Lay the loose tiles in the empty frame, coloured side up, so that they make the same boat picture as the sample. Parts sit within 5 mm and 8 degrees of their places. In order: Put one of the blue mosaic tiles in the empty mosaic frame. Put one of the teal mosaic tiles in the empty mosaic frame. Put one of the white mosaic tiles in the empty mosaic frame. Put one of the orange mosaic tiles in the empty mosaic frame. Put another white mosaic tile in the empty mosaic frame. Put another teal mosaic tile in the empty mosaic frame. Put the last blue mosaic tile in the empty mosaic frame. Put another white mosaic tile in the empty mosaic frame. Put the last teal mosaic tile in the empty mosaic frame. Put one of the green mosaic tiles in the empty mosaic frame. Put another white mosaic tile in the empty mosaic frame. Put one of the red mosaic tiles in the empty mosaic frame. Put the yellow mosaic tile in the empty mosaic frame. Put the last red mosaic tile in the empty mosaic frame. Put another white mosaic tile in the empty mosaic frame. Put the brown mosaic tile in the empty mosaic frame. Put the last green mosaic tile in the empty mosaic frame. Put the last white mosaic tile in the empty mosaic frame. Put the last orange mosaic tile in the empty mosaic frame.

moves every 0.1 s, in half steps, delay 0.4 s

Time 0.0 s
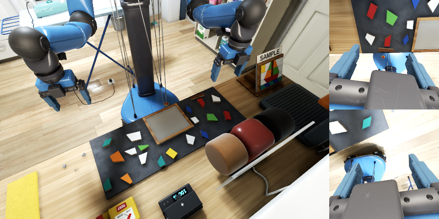C553 R421612341500600500404500471094e419578418 L561607375500600500404500470094e538574447

hold
B502498502
B506493506
B512487512
B518481518
B523476523
B526473526
B529471528
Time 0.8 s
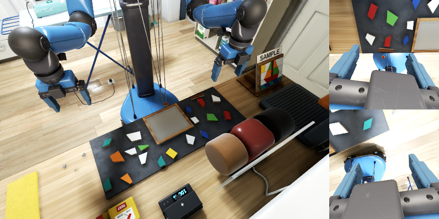C553 R423611337500600499405500468094e419578413 L562607374500600499405500468094e537574445

B530470529
B530470530
B527472528
B524475525
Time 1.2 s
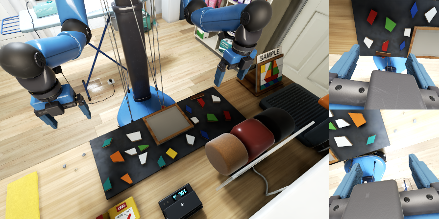C553 R428612317500600500408500460094e418578396 L564607366500600500408500460094e533574437

B520479520
B515484515
B509490509
hold
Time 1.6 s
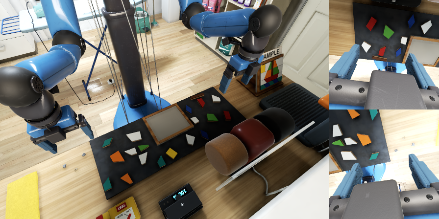C553 R435612302500600500411500454094e419577377 L567608360500600500411500453094e530574427

hold
hold
hold
hold
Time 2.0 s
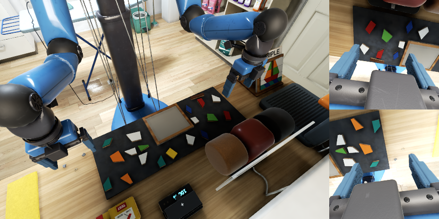C553 R438612295500600500413500451094e420577370 L568608357500600500413500451094e529574424

hold
hold
hold
L501498503
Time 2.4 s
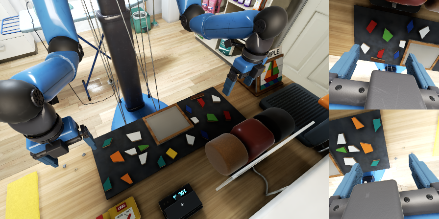C553 R438612296500600500413500451094e420578370 L568607358500600500413500451094e529574424

hold
R503500502500500500460 L502500501500498500500
R517510504500500500460 L509500504502486497500
R535520508500502500460 L522498507504472493500
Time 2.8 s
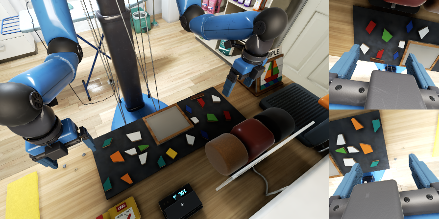C553 R438612296500600500413500451094e420577370 L568607358500600500413500451094e529574424

R560532515500504500460 L536498511505452489500
R581538519500504500464 L549496517504436486500
R593540522500504500500 L555492521504428483500
R596538524498504499500 L557490522503424481500
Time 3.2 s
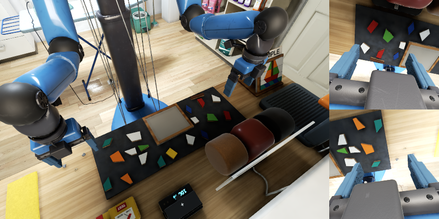C553 R444615297500600500412500452068e422578371 L571607359504600502422504438094e530574424

R596534524498506499500 L556488524501424477500
R596528524500506500500 L555484526499426476500
R596522524501504498500 L553480525496426473500
R595518523499504497500 L552478526494426472500
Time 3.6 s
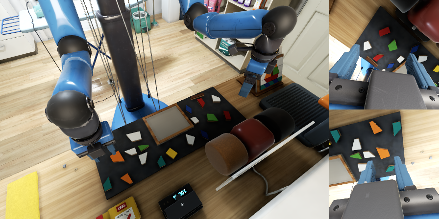C553 R464624302500600500411499455040e429578373 L583606364514599510469514406094e533572422

R591512521498506499500 L549478527491430473500
R582506520 L546478525491438473500
R561502516500502500500 L533482519494454480500
R538500511501502498500 L520486513494470487500
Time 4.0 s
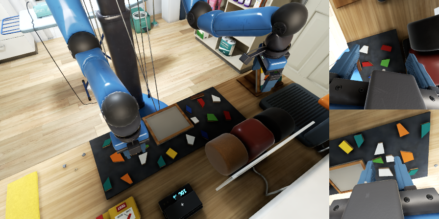C553 R483629306500600500409500458040e439574373 L594602369524595517521512403094e536570422

R518500505 L508492505497486493500
hold
hold
L499500502500500500500
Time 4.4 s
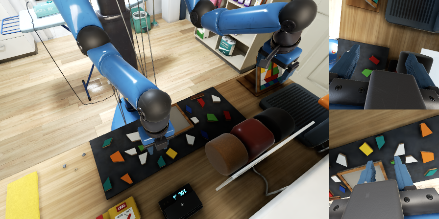C553 R498630310500600500408500460040e447569371 L602598373532592522557500418094e538569422

L495504504500502500460
L475518510501508503460
L449534517503518507460
L415556521505532510460
